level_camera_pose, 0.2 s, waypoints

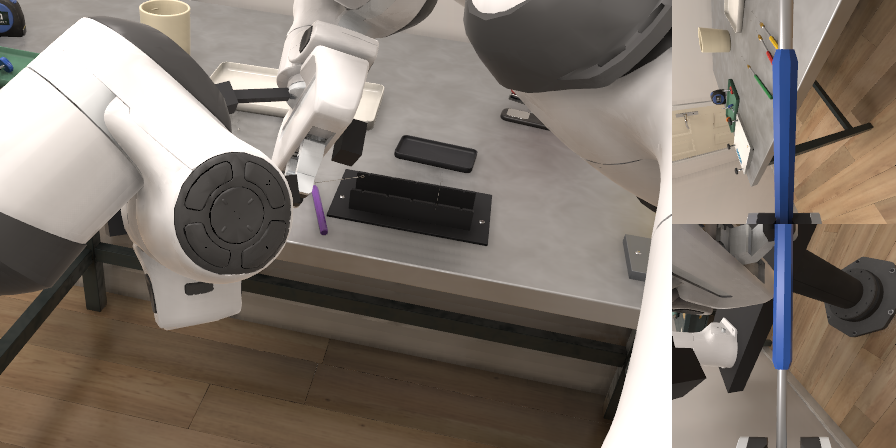R -5 387 637, -13 59 -80, -24 76 60, 16. L -127 381 581, -32 51 80, 19 86 -47, 8. Camera 516, 5 56 83, 100 -8 0
R499597409487559420476576560016 L468595395468551580519586453008

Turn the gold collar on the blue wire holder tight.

R499596411 L468595395469556577521583448000
